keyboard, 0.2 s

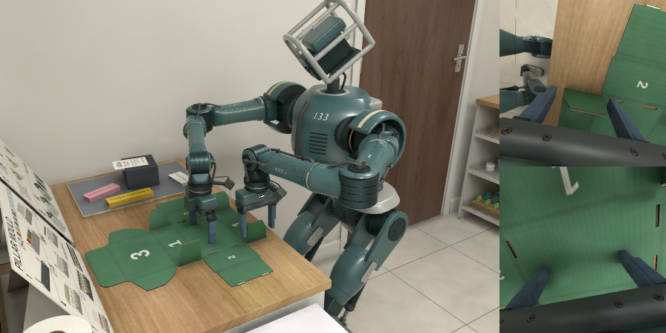R -145 694 1177, -1 100 -1, 52 0 -85, 110. L 12 665 1136, 0 100 0, -86 0 -52, 80. Base. Camera 709, -1 39 92, 100 1 0

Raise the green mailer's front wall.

R> f1 w1 L> a1 w1
